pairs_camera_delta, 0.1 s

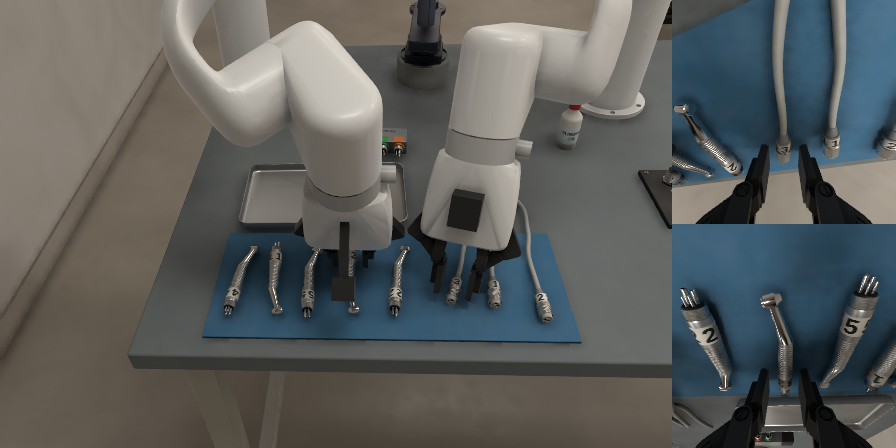R 19 31 734, 6 51 86, -100 -2 8, 31. L 145 61 693, -8 91 40, 94 21 -28, 31. Camera 1376, -4 -74 -67

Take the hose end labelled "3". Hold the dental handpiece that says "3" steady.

R: position x=+0 y=+4 z=+4 rotation rx=-0.2 ry=+0.1 rz=+0.0 grip=-8 | L: position x=+0 y=+4 z=+5 rotation rx=-0.3 ry=+0.1 rz=+0.0 grip=-8
